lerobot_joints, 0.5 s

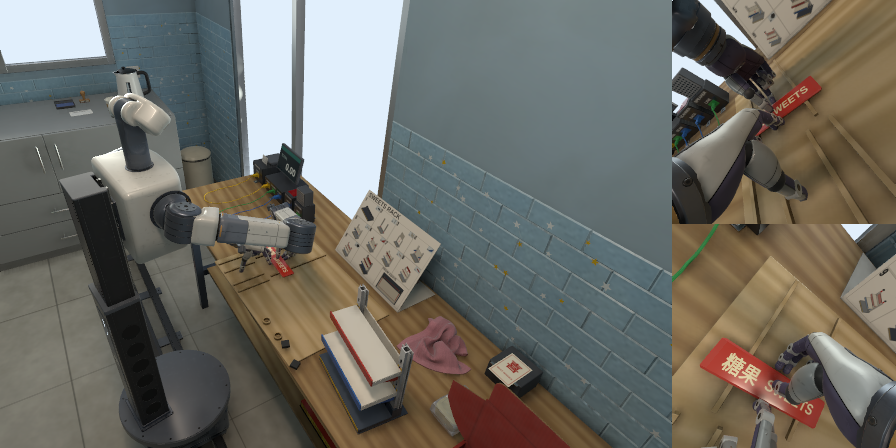R joints 75 30 -103 95 63 -68 82, 498 -90 27, -43 7 -90, 89 -13 -44, 15, tips 15 31 125, 24 60 125, 6 62 125, -10 40 66, -22 39 59. L joints 12 3 -60 110 -16 -91 49, 382 -74 25, -2 0 -100, -99 15 2, 96, tips 15 12 123, 24 -106 124, 6 -106 125, -10 -40 66, -22 -39 60. Torso joints 743. Base. Camera -315 -1251 1176, 57 60 -57, 75 -66 6
{"right_j1.pos": 74.8, "right_j2.pos": 29.9, "right_j3.pos": -103.4, "right_j4.pos": 94.6, "right_j5.pos": 62.9, "right_j6.pos": -68.4, "right_j7.pos": 81.6, "right_grip.pos": 16, "right_thumb_x.pos": 14.8, "right_thumb_y.pos": 31.0, "right_thumb_z.pos": 124.6, "right_index_x.pos": 23.6, "right_index_y.pos": 60.3, "right_index_z.pos": 125.0, "right_middle_x.pos": 6.4, "right_middle_y.pos": 61.8, "right_middle_z.pos": 124.9, "right_ring_x.pos": -9.9, "right_ring_y.pos": 40.2, "right_ring_z.pos": 66.2, "right_little_x.pos": -21.6, "right_little_y.pos": 39.4, "right_little_z.pos": 59.3, "left_j1.pos": 12.0, "left_j2.pos": 3.0, "left_j3.pos": -59.8, "left_j4.pos": 110.4, "left_j5.pos": -16.2, "left_j6.pos": -91.0, "left_j7.pos": 49.4, "left_grip.pos": 100, "left_thumb_x.pos": 15.2, "left_thumb_y.pos": 12.0, "left_thumb_z.pos": 122.8, "left_index_x.pos": 23.8, "left_index_y.pos": -105.7, "left_index_z.pos": 124.3, "left_middle_x.pos": 6.1, "left_middle_y.pos": -106.0, "left_middle_z.pos": 125.0, "left_ring_x.pos": -9.7, "left_ring_y.pos": -40.1, "left_ring_z.pos": 65.9, "left_little_x.pos": -21.5, "left_little_y.pos": -39.4, "left_little_z.pos": 59.6, "t1.pos": 743.3, "forward.pos": 0.0, "left.pos": 0.0, "turn_left.pos": 0.0}

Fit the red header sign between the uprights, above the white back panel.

{"right_j1.pos": 75.4, "right_j2.pos": 31.3, "right_j3.pos": -103.1, "right_j4.pos": 99.0, "right_j5.pos": 63.1, "right_j6.pos": -70.8, "right_j7.pos": 83.8, "right_grip.pos": 18, "right_thumb_x.pos": 14.9, "right_thumb_y.pos": 30.8, "right_thumb_z.pos": 124.6, "right_index_x.pos": 23.6, "right_index_y.pos": 63.3, "right_index_z.pos": 126.0, "right_middle_x.pos": 6.4, "right_middle_y.pos": 62.1, "right_middle_z.pos": 125.9, "right_ring_x.pos": -9.9, "right_ring_y.pos": 40.2, "right_ring_z.pos": 65.8, "right_little_x.pos": -21.3, "right_little_y.pos": 39.6, "right_little_z.pos": 59.2, "left_j1.pos": 12.0, "left_j2.pos": 3.0, "left_j3.pos": -59.8, "left_j4.pos": 110.5, "left_j5.pos": -16.2, "left_j6.pos": -91.0, "left_j7.pos": 49.3, "left_grip.pos": 100, "left_thumb_x.pos": 15.5, "left_thumb_y.pos": 12.3, "left_thumb_z.pos": 123.2, "left_index_x.pos": 23.7, "left_index_y.pos": -105.8, "left_index_z.pos": 124.5, "left_middle_x.pos": 6.0, "left_middle_y.pos": -106.2, "left_middle_z.pos": 124.9, "left_ring_x.pos": -9.7, "left_ring_y.pos": -40.1, "left_ring_z.pos": 66.2, "left_little_x.pos": -21.3, "left_little_y.pos": -38.9, "left_little_z.pos": 59.6, "t1.pos": 743.1, "forward.pos": 0.0, "left.pos": -0.1, "turn_left.pos": 0.0}
